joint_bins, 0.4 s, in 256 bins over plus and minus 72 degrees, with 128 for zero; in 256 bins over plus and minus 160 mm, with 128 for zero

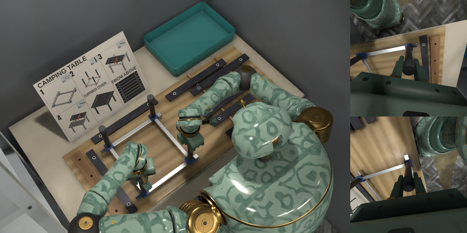R joints 85 4 -79 109 -146 129 151, 344 43 173, 0 0 -100, -100 10 0, 25. L joints 131 63 -129 135 -111 88 -164, 349 265 172, 0 0 -100, 42 91 0, 25. Torso joints 326. Base. Camera -181 475 1557, 41 -29 -86, -62 -79 -3

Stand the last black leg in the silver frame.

128 128 128 128 128 128 128 98 128 128 128 128 128 128 128 101 128 128 128 128
